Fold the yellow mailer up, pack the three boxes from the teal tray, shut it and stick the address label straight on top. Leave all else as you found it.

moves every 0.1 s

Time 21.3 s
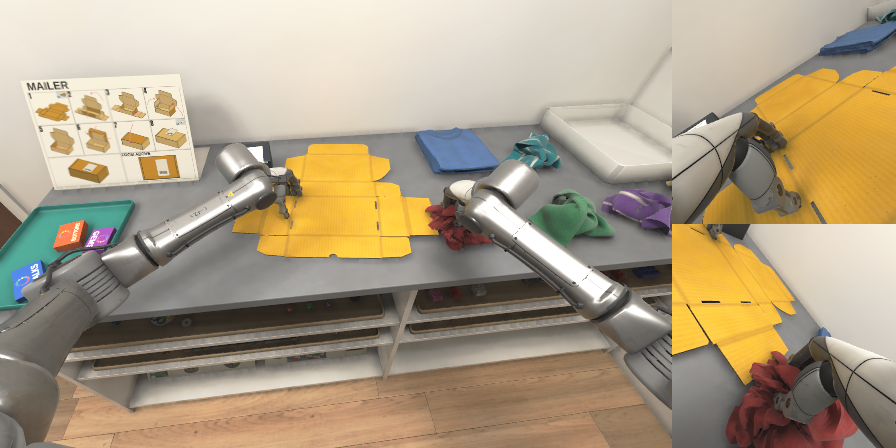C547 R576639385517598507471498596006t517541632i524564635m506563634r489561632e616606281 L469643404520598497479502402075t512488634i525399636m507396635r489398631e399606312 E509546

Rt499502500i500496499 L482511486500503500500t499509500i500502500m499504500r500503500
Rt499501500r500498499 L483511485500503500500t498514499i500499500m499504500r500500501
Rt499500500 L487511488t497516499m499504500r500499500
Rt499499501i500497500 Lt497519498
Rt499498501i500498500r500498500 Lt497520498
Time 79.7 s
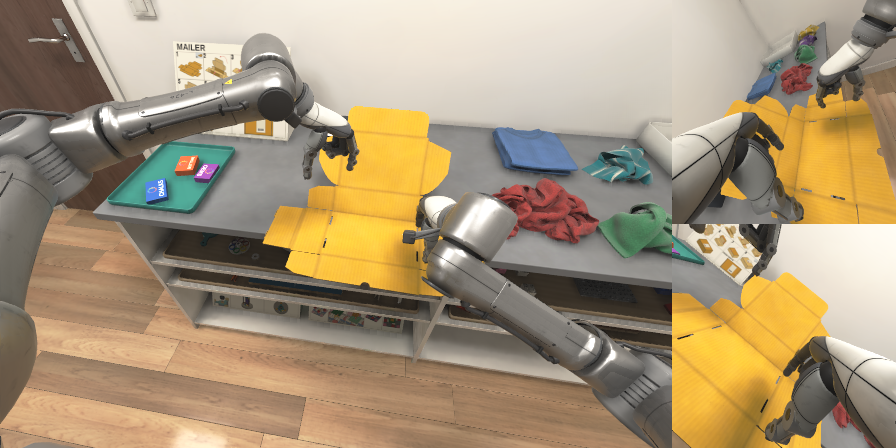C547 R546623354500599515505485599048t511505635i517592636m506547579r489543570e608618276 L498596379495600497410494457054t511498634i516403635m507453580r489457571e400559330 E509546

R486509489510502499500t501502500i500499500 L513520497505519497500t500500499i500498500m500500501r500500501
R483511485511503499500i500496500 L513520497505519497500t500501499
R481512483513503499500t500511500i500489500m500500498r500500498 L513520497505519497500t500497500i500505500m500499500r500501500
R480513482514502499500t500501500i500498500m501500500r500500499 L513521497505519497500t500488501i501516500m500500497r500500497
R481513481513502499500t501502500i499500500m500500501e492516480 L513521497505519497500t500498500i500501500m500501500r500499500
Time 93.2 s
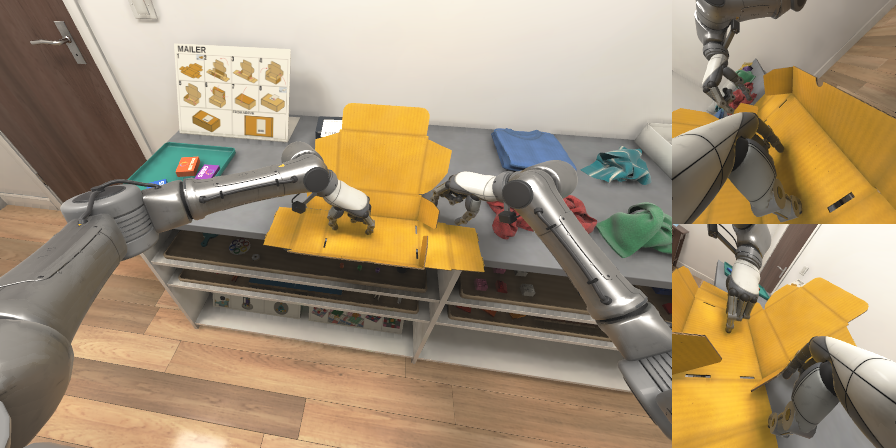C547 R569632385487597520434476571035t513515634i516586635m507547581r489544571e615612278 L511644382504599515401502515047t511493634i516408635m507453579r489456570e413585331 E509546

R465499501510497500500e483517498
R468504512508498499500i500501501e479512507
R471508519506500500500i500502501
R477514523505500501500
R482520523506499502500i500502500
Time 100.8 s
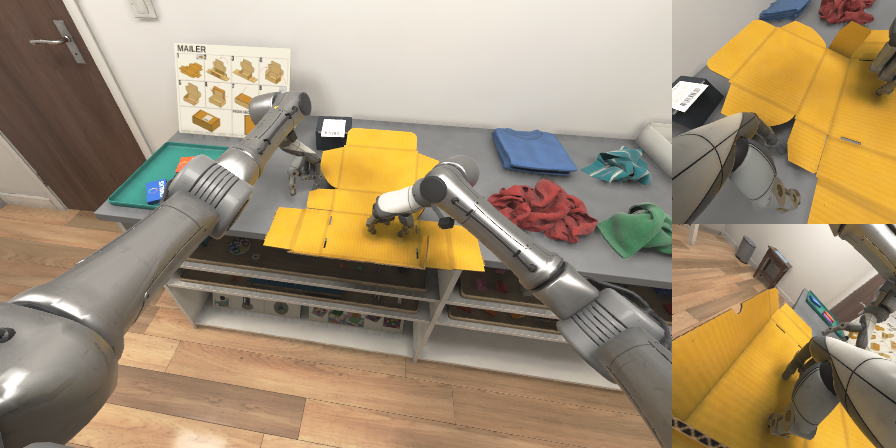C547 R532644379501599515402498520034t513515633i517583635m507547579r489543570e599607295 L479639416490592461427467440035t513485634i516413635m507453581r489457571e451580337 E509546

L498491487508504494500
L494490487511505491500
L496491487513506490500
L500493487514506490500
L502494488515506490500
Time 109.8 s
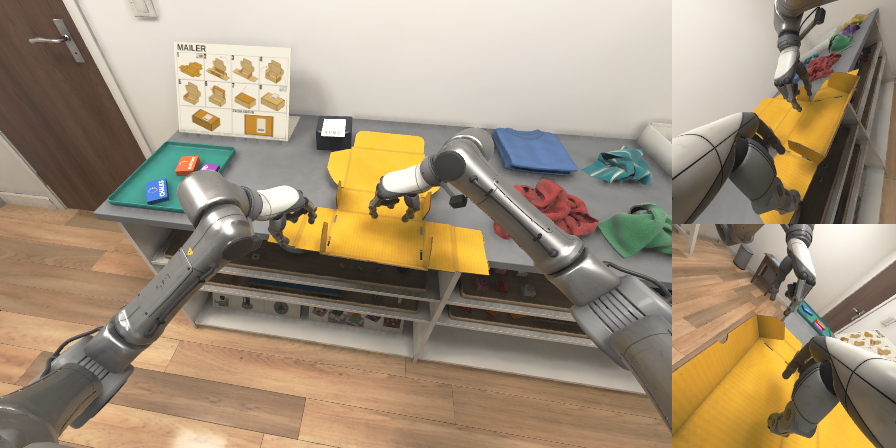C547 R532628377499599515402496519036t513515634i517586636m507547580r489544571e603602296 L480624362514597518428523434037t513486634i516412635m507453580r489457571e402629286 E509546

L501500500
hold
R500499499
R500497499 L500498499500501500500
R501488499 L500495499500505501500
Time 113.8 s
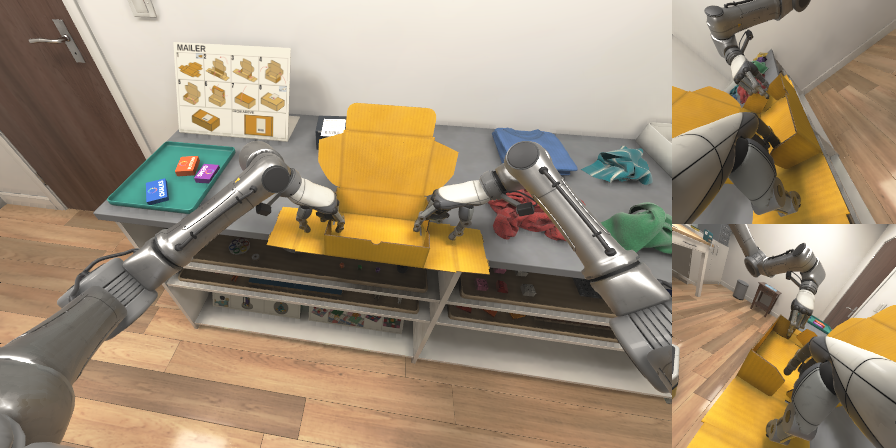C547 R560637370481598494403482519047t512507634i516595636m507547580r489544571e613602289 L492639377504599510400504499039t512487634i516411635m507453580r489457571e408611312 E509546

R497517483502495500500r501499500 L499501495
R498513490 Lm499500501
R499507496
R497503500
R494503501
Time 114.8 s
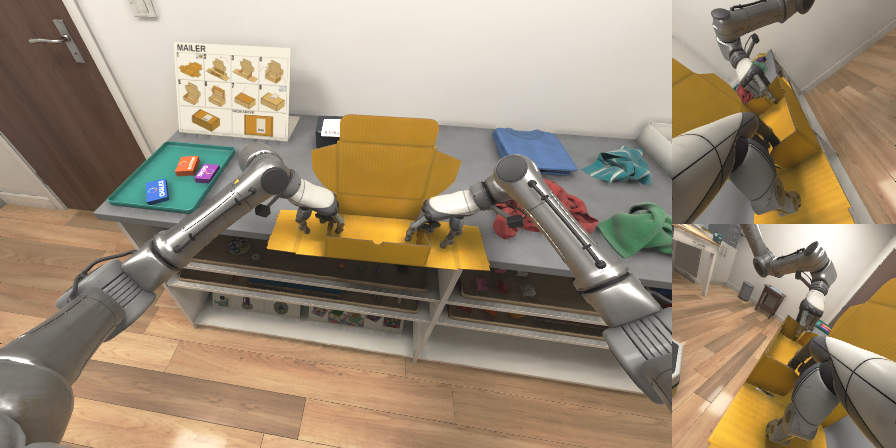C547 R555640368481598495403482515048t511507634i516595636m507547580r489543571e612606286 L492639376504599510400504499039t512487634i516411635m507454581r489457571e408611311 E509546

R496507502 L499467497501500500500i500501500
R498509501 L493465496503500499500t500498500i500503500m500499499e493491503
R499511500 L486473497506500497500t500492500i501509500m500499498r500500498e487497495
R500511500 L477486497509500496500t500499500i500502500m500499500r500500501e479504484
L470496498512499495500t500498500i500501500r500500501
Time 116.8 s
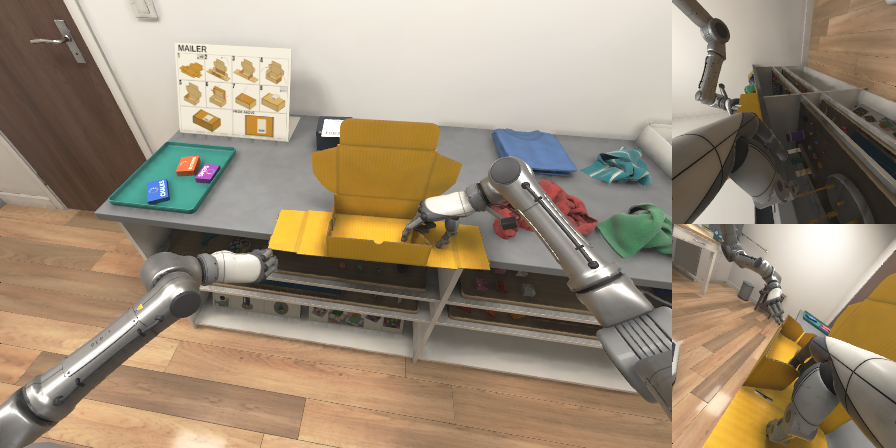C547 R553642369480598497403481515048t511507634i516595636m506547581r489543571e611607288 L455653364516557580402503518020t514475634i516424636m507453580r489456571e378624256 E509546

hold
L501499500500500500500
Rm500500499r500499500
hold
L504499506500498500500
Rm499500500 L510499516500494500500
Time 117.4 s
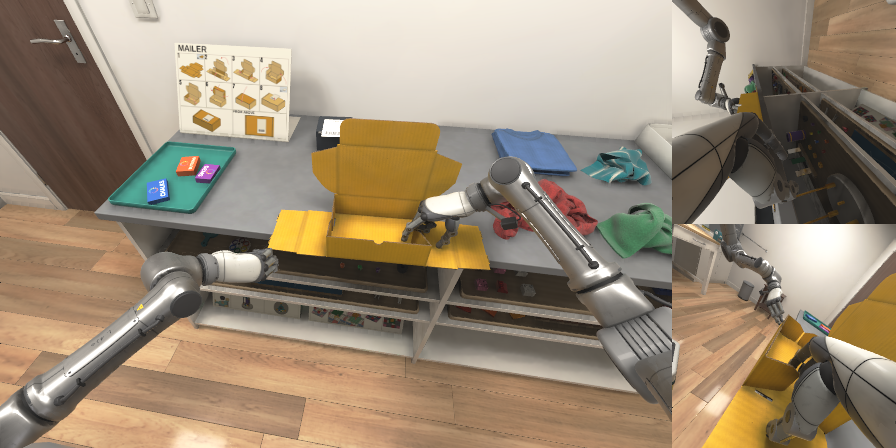C547 R553642370480598497403481515048t511507634i516595636m507547579r489543571e611607288 L456653365515557581401503517020t514475634i516424636m507453580r489456571e379625256 E509546

L511492519500494500500
L507479513500498499500
L504468506500502497500e494492514
L504463503499505496500e488485517
Rm500499500 L508463502498508494500
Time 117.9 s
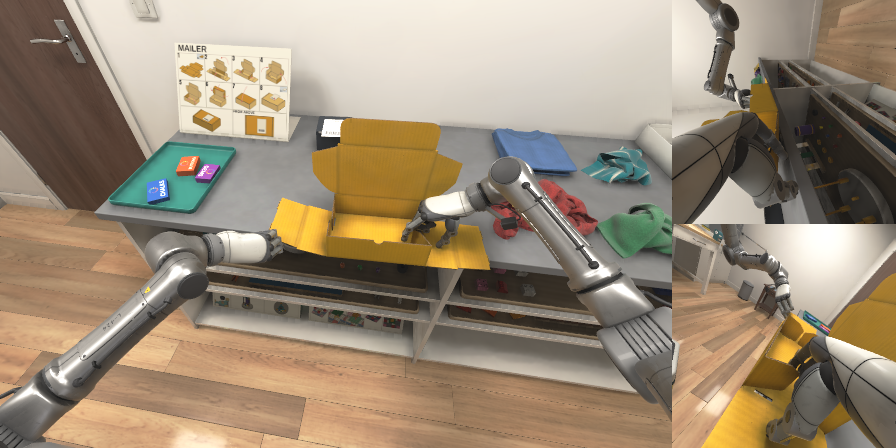C547 R553641370480598497403481515048t511507634i516595636m506547580r489543571e611607288 L459643370515557581401506514020t514475634i517424636m507453580r489456571e382626263 E509546

Rr501500501 L513463502498510493500
Rm500499501 L517467503497512491500
L521471503495514490500e491477531
Rr501500500 L523475503493514489500
L525479503491514489500i499499499
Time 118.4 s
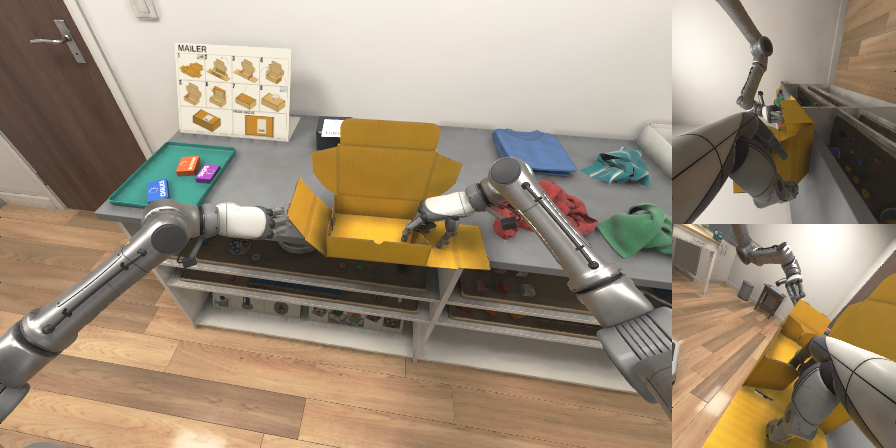C547 R553642369480598497403481515047t511507634i516595636m507547581r489543572e611607288 L469626371541558570409523534020t514475634i517424636m507453580r489456571e376614277 E509546

L526483504489512490500
Rm500500499 L527487504486510492500i499498500
Rr500500499 L526490503484508494500
L525492503482506496500i499498501
L524495504481504498500
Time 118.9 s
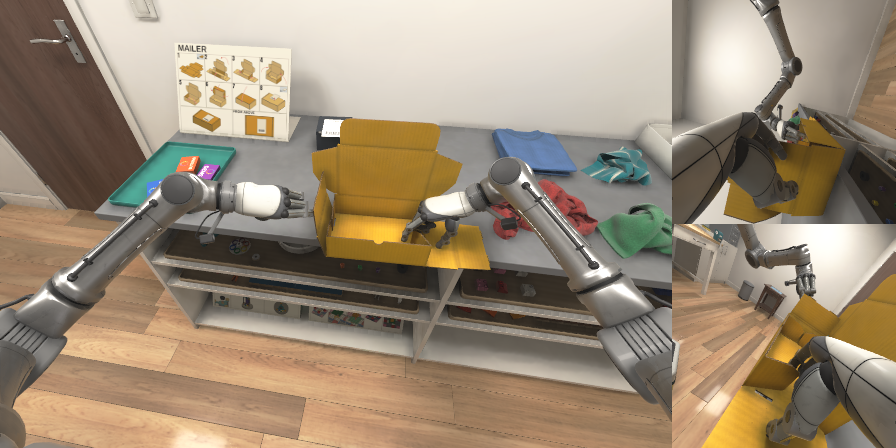C547 R553642369480598497403481515048t511507634i516595636m507547580r489544571e611607287 L482620372559566546419544540020t514475634i516424635m507453580r489456571e383612292 E509546

L524497504481502499500i500498500
L523500503481501501500
Rr501499500 L521504502481500502500
L519509502481499503500
L518514503482499504500i499496501
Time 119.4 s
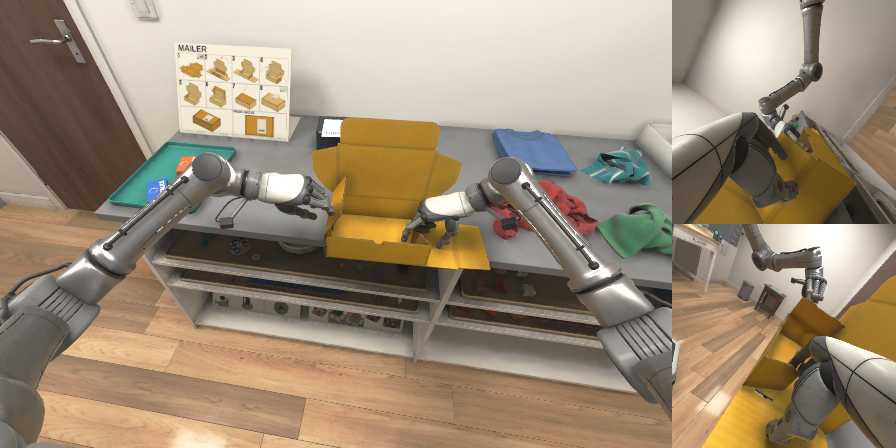C547 R553642369480598497403481515048t511507634i516595636m507547580r489544571e611607287 L492621372559578522420554526020t514475634i516425635m507453580r489456571e391608303 E509546

L516518504487499503500i499497501
L513522505493500502500
Rr500499500 L510523504498499505500i500497501
R503510500 L508521504501498511500
L505517502502497516500i500501500
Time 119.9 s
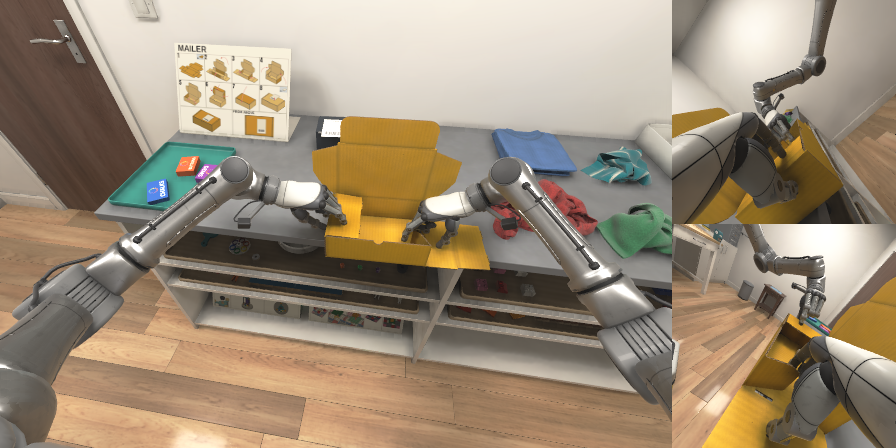C547 R553642369480598498403481515048t511507634i516595636m507547580r489543571e611607287 L498631374551585510415549516023t514475634i516419636m507453580r489456571e398608308 E509546

L501512501502496519500
L499507501502496520500i500504499
L498503500503496520500i501505499
L499502500502497515500i501506499
L500501500501499508500i501507499
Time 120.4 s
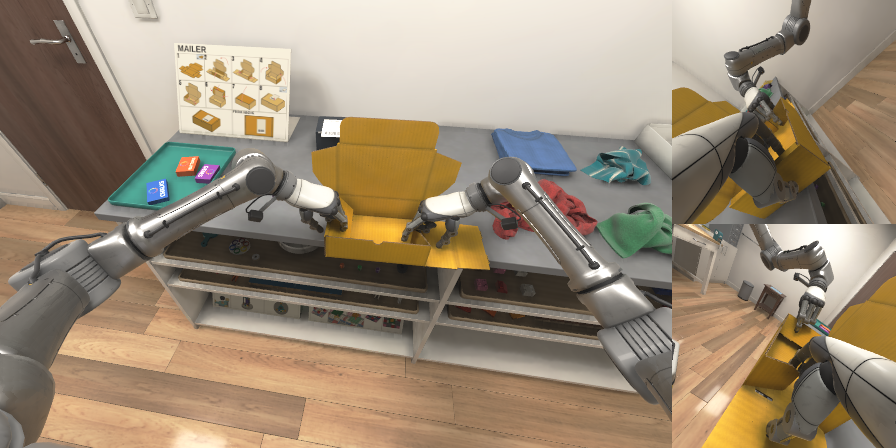C547 R553642369480598498403481515048t511507634i516595636m507547580r489543571e610607288 L497635374522596515403520511023t514475634i516419635m507453580r489456571e397601314 E509546

Li501508499
hold
Li501508500
Li501508500
Rm500499500 Li501508499
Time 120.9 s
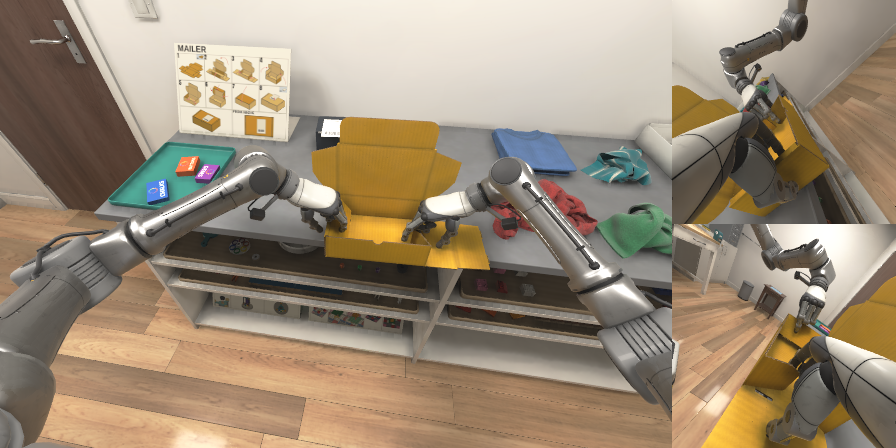C547 R553642369480598498403481514048t511507634i516595636m507547580r489543571e610607287 L497635374519597516402518512021t514475634i516421636m507453580r489456571e398600315 E509546

Li501508499
Rr500501500
Li500508499
L501500501501499505500
Rr501499500 L503500501503498513500t500499500i500509498
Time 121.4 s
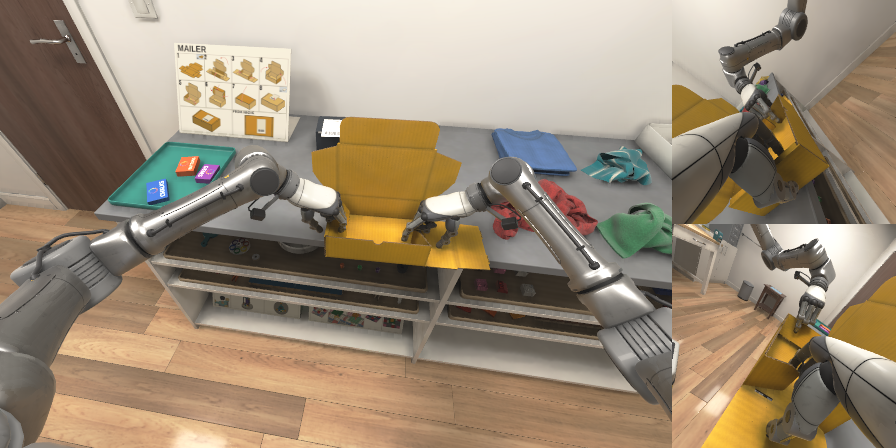C547 R553642369480598498403481515047t511507634i516595636m507547580r489544571e610607287 L497635374519597516402517512020t514475634i516423636m507453580r489456571e398599316 E509546

L505499501504498518500i501508498
L505499500504499519500i501507498
Rm500501500 L505502500503499518500i501506499
L505505501503498517500i500503500
L505510500502498514500t500499500i500500501
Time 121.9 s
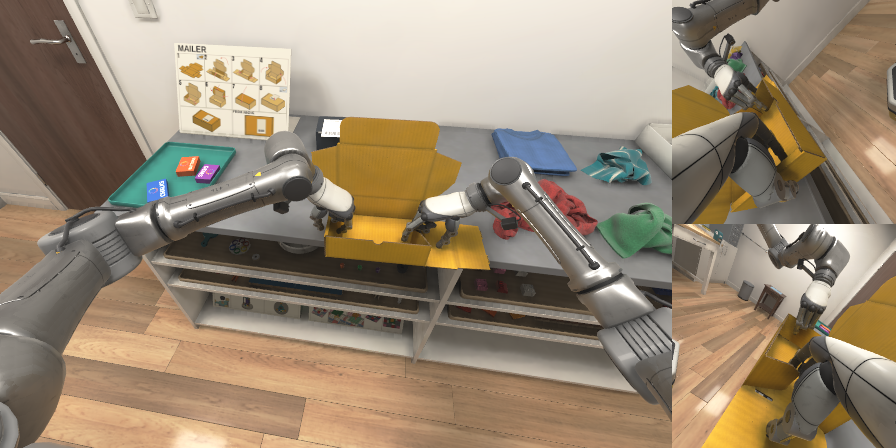C547 R553642369480598498403481514048t511507634i516595636m507547580r489544571e610607287 L498635374488597522401486509017t514474634i517429634m507453580r489456571e407593324 E509546

Rr500499500 L504514500502498511500i500498501
L501514500501499507500t500499500i500500501
Rm500499500 L499509500t501494499i501506499m500500499r500500499
L497504501t501493498i501508498m500500497r500500498
Rr501499500 L496502501t501492499i501509498r500500497
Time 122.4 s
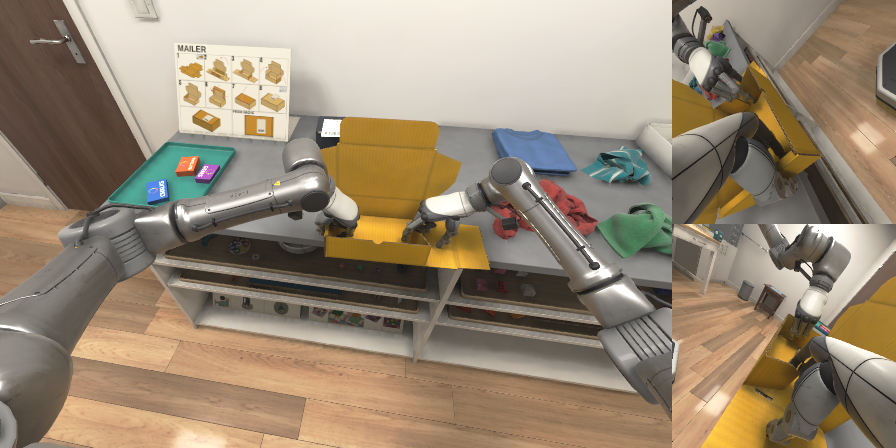C547 R553642369480598498403481514048t511507634i516595636m507547580r489543571e610607287 L498641374475594523404473506012t515469633i517429635m507453579r489456570e411594325 E509546

L496500501t500495499m500500497
L498500500t499498500
Lt499498500i500505499
Lt500497499i501507498m500500499r500500498
Lt500495499i501508498
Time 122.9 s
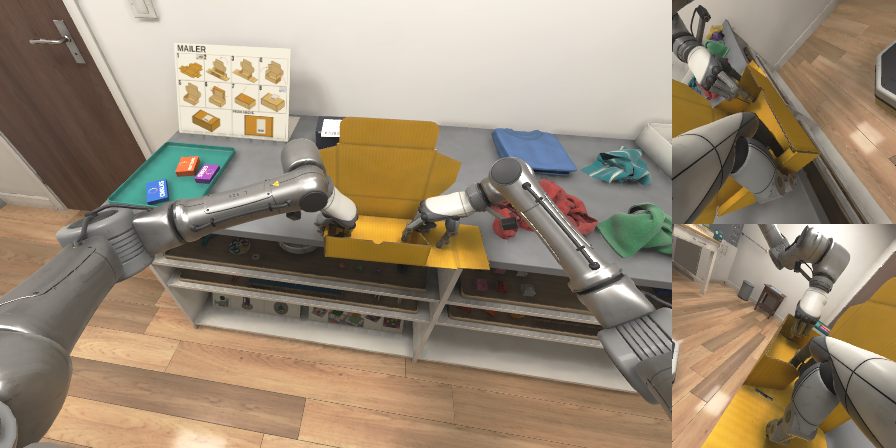C547 R553642369480598498403481514048t511507634i516595636m507547580r489543571e610607287 L497641374474594524404472506005t516465633i517433635m507453576r489456568e410594325 E509546

Lt500494499i501509498
Lt500493498i501508498m500500499
Lt500491498i501509498r500500498
Lt500490497i501510497m500500499
Lt501488497i502511497
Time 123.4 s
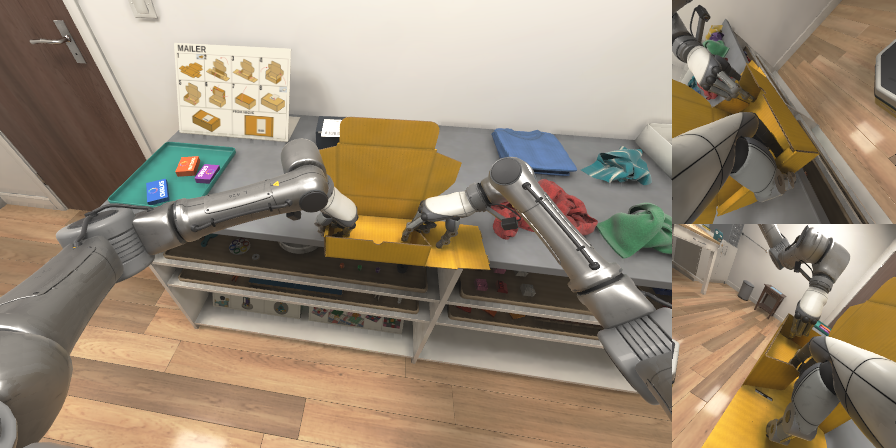C547 R553642369480598498403481514048t511507634i516595636m507547580r489543571e610607287 L497641374474594524404472506001t517462633i517438634m507453575r489455566e410594325 E509546

Lt501487496i502511496m500500499
Rr501500500 Lt501485495i502511496r500501499
Lt501484495i502511496m500500498
Lt501489497i501508498m500500499r500500499
Rm500500499 Lt500498499i500502499m500500501r501500500
Lt500501500i500499500m500500501r500500501
Rr499500500 Lt500501500r500500501
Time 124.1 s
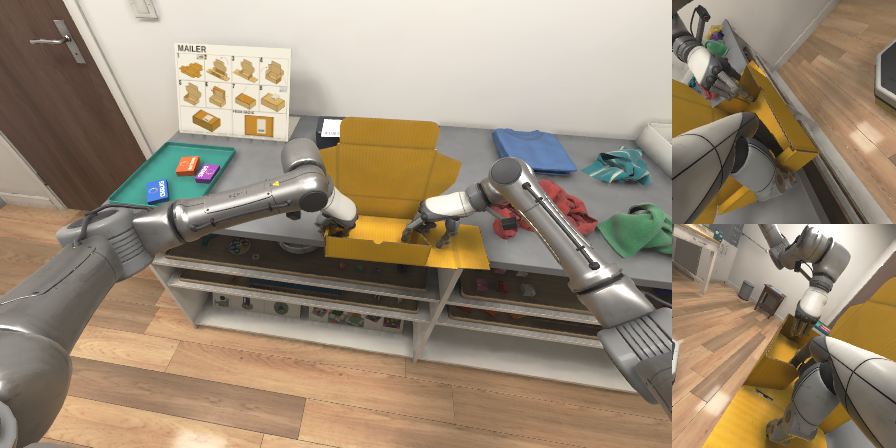C547 R553642369480598498403481514048t511507634i516595636m507547580r490543571e610607287 L497641375474594524404472506001t517462633i518439634m507452574r489454566e410593325 E509546

Rr499500500 Lt500501500i500499500
Lt500501500
Rr501500500 Lt500501499i500499499
hold
Rm500500501 Lt500501500m500501500
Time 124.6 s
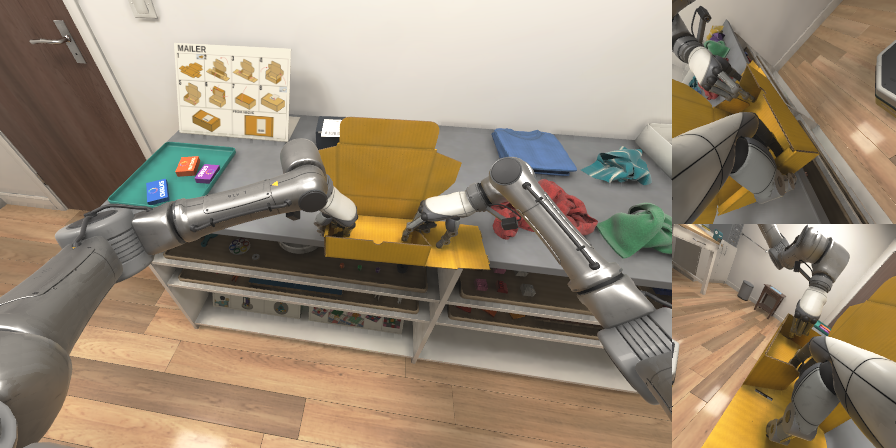C547 R553642369480598498403481515048t511507634i516595636m507547580r489544571e610607287 L497641374475594524404472506004t516464633i518436634m507452574r489454566e410594325 E509546

hold
L499498501499500498500t499504501i498495501m499501506r500502505
Rr501499501 L497490501495501494500t500497500i500501500m499501504r500502504
L496484502492502491500t501490498i501508498m500500499r500501499
L495485503491502488500t502483495i503517495m500500497
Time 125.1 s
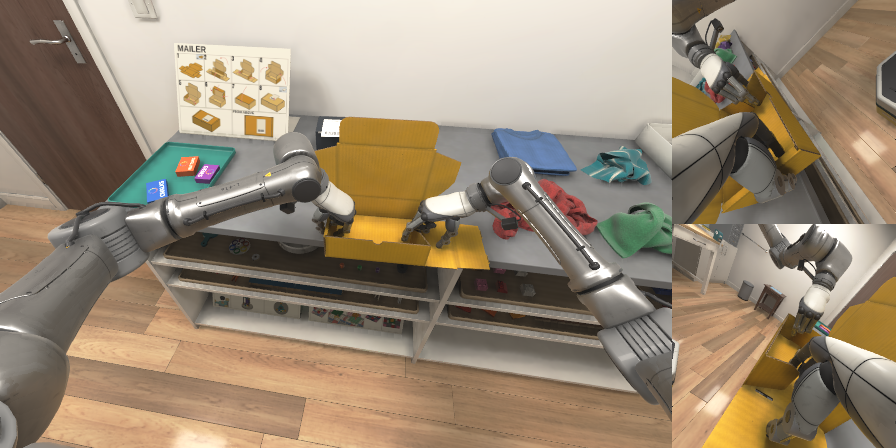C547 R553642369480598498403481514048t511507634i516595636m507547581r489544572e610607287 L497638374480596520403478508006t516465633i517432635m507453579r489456570e408592325 E509546

L495490503492501486500t501488496i502513496m500500497
Rr500499500 L496495502492501485500t500490497m500500497r500500497
L497498502492501484500t499494499i500508498m500500497
L496500502493501483500t499496499i500506498m500500497r500499497
Rm500499499r500499499 L496501502494501483500t499496499m500500497r500499497
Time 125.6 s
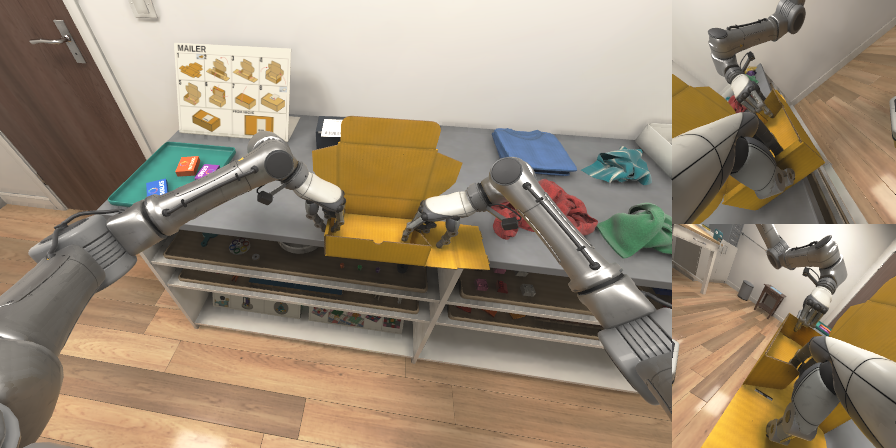C547 R553642369480598498403481514048t511507634i516595636m507547581r489543572e611607287 L496635375508600505401508513000t517459633i517437634m507452573r489456564e403595321 E509546

L496502501496501483500t499498500i501505499m500500497r500499497
L497503501498501485500t499501501i501503500m500500497r500499498
Rr501500500 L498502501499500491500t499502501i500502500r500499500
L500502500499500497500t499503501i500501500m500500501r500500502
Rm499500500 Lm500500503r500501503
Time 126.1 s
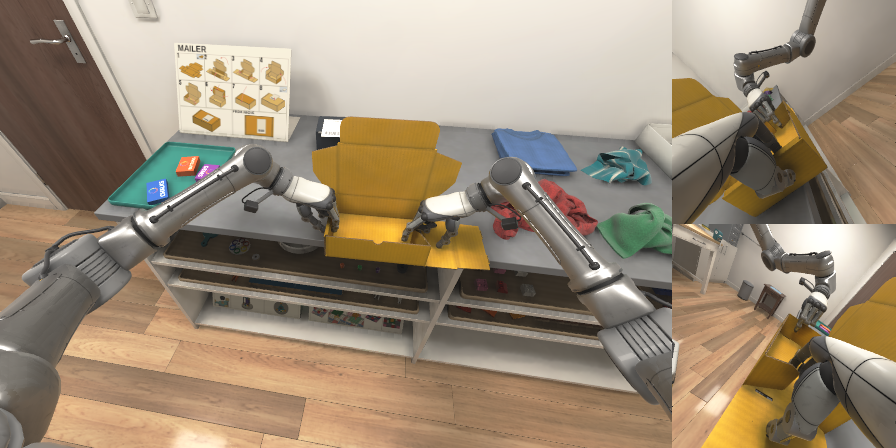C547 R553642369480598498403481515047t511507634i516595636m507547580r489543571e611607287 L495636375528596501405528513001t517461634i517435635m507452570r489454562e401601316 E509546

Lt500497499i501506498m500501505r500501504
Lt501485494i503518493m500500503r500501502
Rr500500501 Lt503473488i505529487m500499500r500500499
Lt503471485i506531484m500500497r500499497
Lt503472486i506531484m500500497
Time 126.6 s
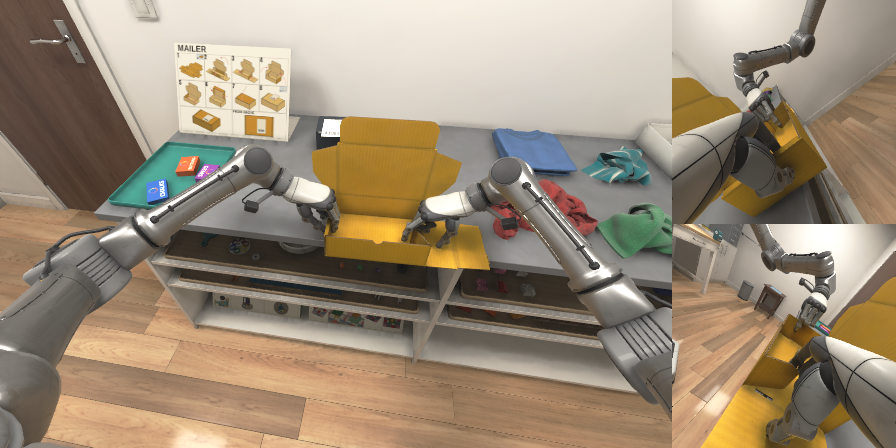C547 R553642369480598498403481515048t511507634i516595636m506547580r489543572e610607287 L495636375528596500405527513000t517457632i517438634m507452572r489455564e401601316 E509546

Rm501500500 L500499500t503472486m500500497r500499497
R500500500500500500500r501500500 L501500500t502472486m500499497
Lt502472486r500499498
Lt502473486
Lt502472486m500500499
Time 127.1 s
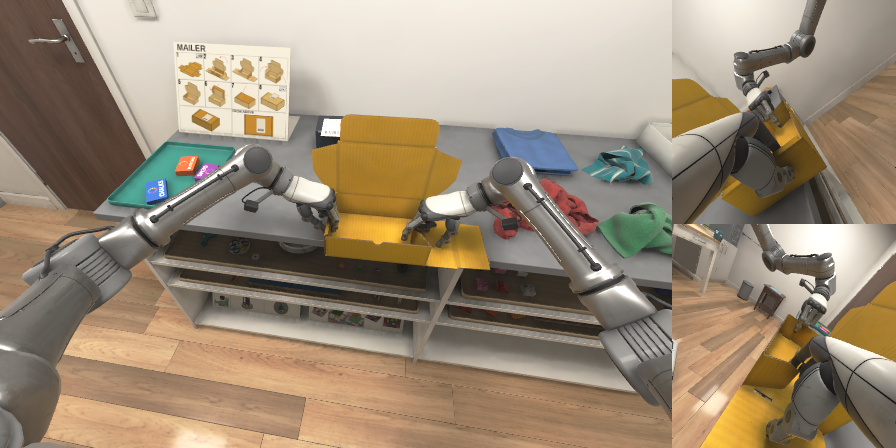C547 R553641369480598499403480514048t511507634i516595636m507547580r490543572e611607286 L495636374528596500405527513000t518457632i517438634m507451568r489453560e400600315 E509546

Lt502472486
L500501499t502476489i506528487
Rr499500499 L500504499t501479491i505525489
L500507499t501481492i504523490
L500509499t501482493i504522491
L500512499t500484493i503521491
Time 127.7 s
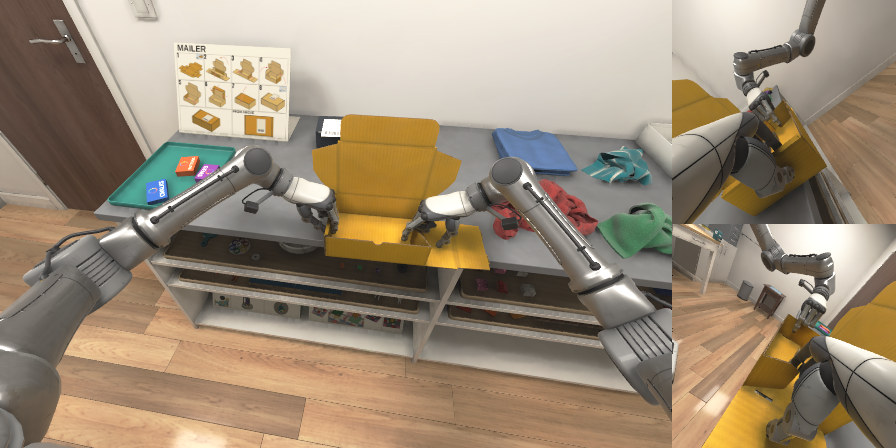C547 R553641369480598498403481515048t511507634i516595636m507547580r489544571e610607287 L495637375528596501405528513000t518456632i521437635m507451567r489453560e401601316 E509546

Rm499500500 L500515498t500485494
L500517498t501485494i501520491
Rr500500501 L500518499t501485494i504519492
Rm500500499 L500519499t501485494
Lt501486495i502519492
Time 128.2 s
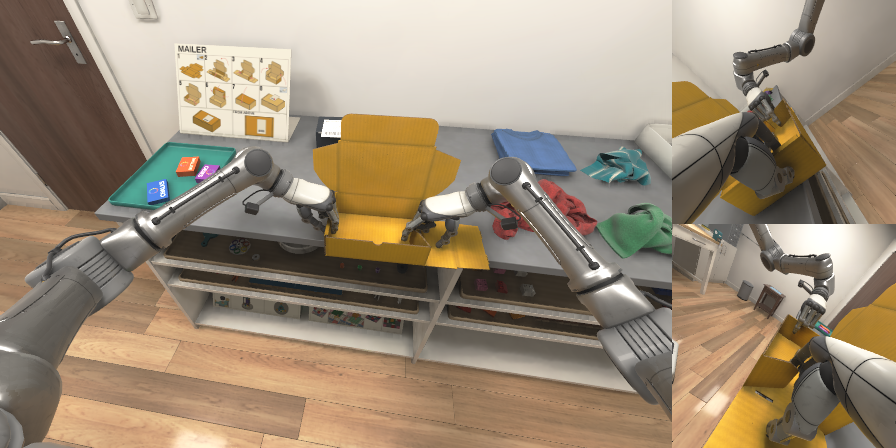C547 R553641370480598498403481515048t511507634i516595636m506547580r489543571e610607288 L495637376529596502405528513000t518457632i519437635m507450567r489453560e401602316 E509546

Lt501486495
Lt501486495
Lt501486495
Lt501486495i503518493
Rr501500500 Lt501486495
L500516498t501488496i503515494
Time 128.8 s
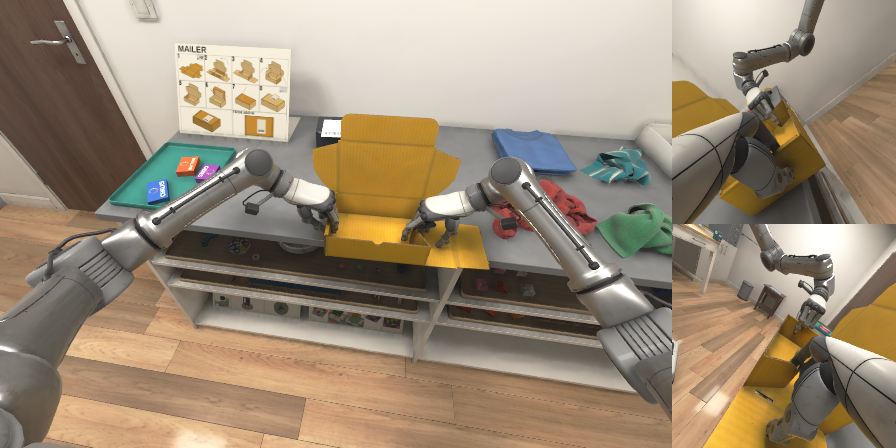C547 R553641370480598498403481515048t511507634i516595636m506547580r489544572e610607288 L495637376529596501405528513000t518457632i517437635m507450567r489453560e401602316 E509546

L500508499t500496499i501506498m500500501
Rm501499500 L500499500t500501500i500499500
L500497500
R501499499r500499500 L501497500t500501500
R501483498 Lt500501500i500500499
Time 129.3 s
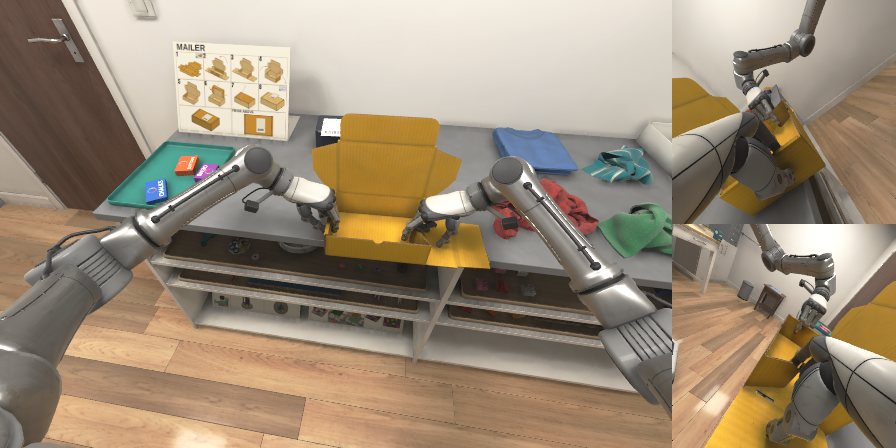C547 R553641369480598498403481514047t511507634i516595636m507547580r490543572e611607286 L495637375528596500405527513001t517459632i517435635m507450568r489453560e401601315 E509546

R500464499 Lt499503500i499498500r500500501
R500453499m499500500
R501456499501500500500t500501500r500501500 L499497498
R508469496504502499500t500502500i500499500 L500483499t499505501i500496500m500500502r500502504
R514483492507505498500t500510500i500491500m500501498r499501498 L502467500i500498500m500502505r500501505
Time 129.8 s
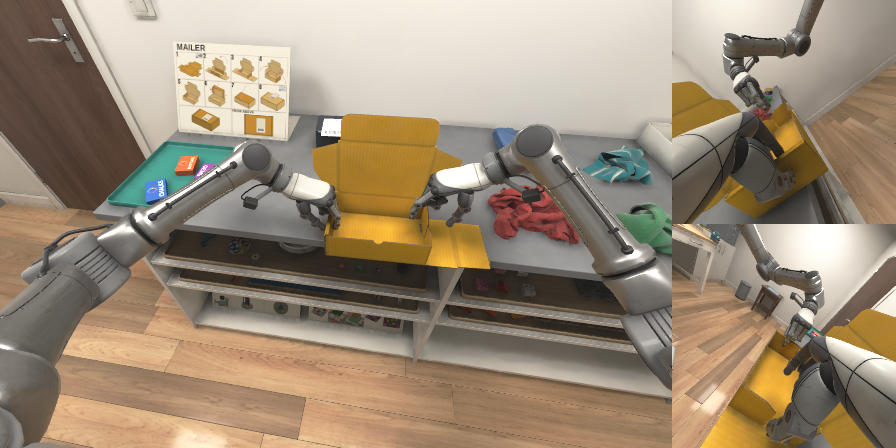C547 R555622368482598502403482516046t512508634i516594636m506547580r490544571e615600287 L496632375528596500405527513007t516464633i517431635m507450569r489455563e400600315 E509546

R521495488510507497500t500502500i500499500m500501500r499500500 L506464500501500501500t499508501i500495500m500503508r500501506
R524500487512507497500t501503500i500497500m500500501 L510472500502500503500t499505501i499498500m499501505r500501505
R524504487512507497500i500498500 L514482501502499504500t499507501i500495500r500502504
R524504487512507497500t501510499i501488499m500500498r500500498 L517489502502499505500t500503501i500499500m500500502r500501503
R523504487512507496500t500499500i500501500m501500500r501500500 L519493502503499506500t499505500i500496500m500500502
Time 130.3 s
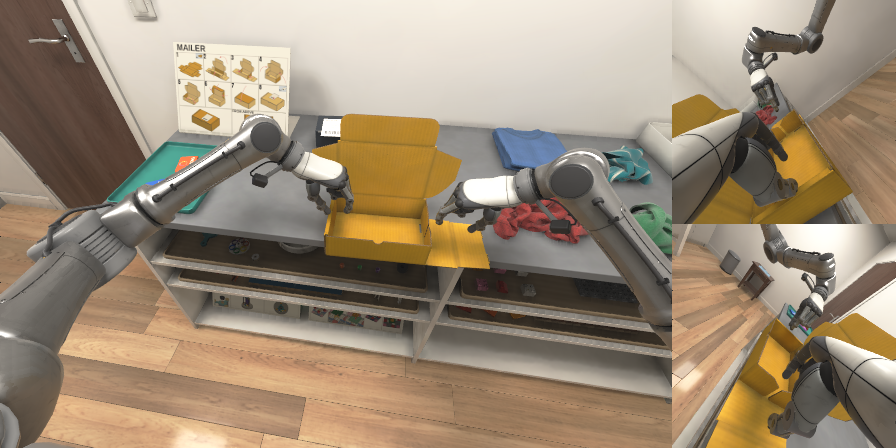C547 R568622363489596525405483525032t513517634i517583635m506547579r489544570e625605272 L502621376521598503403521513017t515472634i517426635m507452576r489456570e403593321 E509546

R523504487513507496500t500500501i500501500m500500501 L520492503503499506500t500501500i500499500m500500502r500500501
R522506485513506496500t500501501i499499500m500500501r500500501 L520493502503499505500t499504500i499496500m500500502
R521510483514504495500t500502500 L519492502503499505500t500501500i500499500m500500502
R519516480514501493500t501503500i500495500 L519493502503499505500t499505500i500495500m500500502
R518521476515499492500t501504500i500495500 L518493502503499506500t500501500i500499500
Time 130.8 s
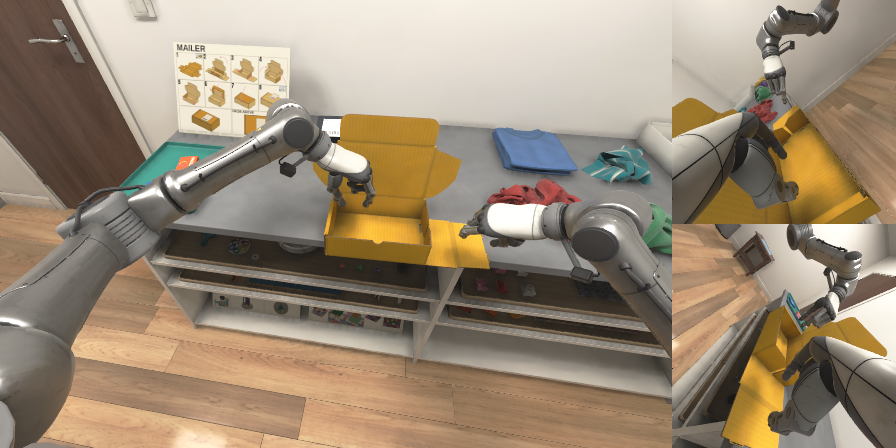C547 R578626357499589546405485528032t513517634i516583635m507547580r489543571e631611251 L511618378512599508401511512022t514476634i516423635m507452579r489456571e412589328 E509546

R517525474516497491500t500503500 L516499502503499505500t500504500i500496500m500501501
R516528473516496490500t501503500i500496500 L514506502503499504500t499506500i500494500m500501501
R514531475516496490500t501504500 L509521502t499508500i500492500
R512534479517496490500t500503499i500496499 L505533502501499501500
R509540486517497492500t501514497i502486497m500500498r500500498e486517461 L501542502
